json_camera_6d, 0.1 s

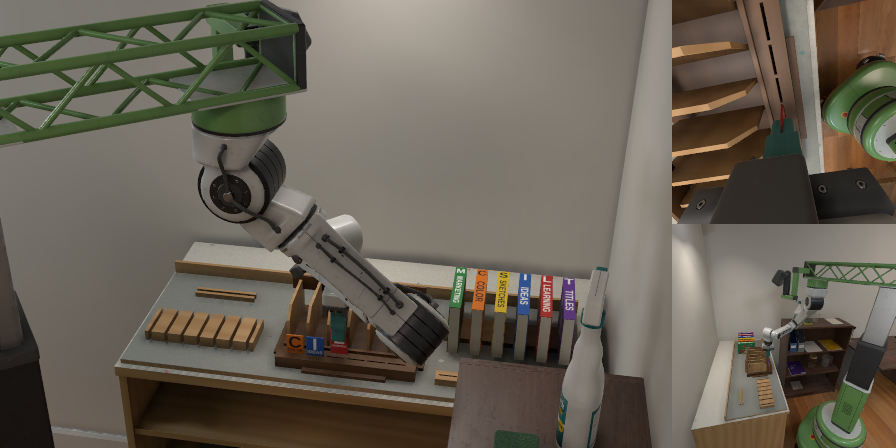R 6 222 2012, 0 88 48, -19 47 -86, 2. Base. Camera 1260, 0 -88 -48
{"arm": {"position": [0.006, 0.222, 2.012], "rotation": [0.982, 0.090, -0.169, -0.191, 0.471, -0.861], "gripper": 0.002}, "base": [0.000, 0.000, 0.000]}

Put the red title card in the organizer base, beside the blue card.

{"arm": {"position": [-0.002, 0.226, 2.016], "rotation": [0.981, 0.092, -0.169, -0.192, 0.472, -0.860], "gripper": 0.000}, "base": [0.000, 0.000, 0.000]}
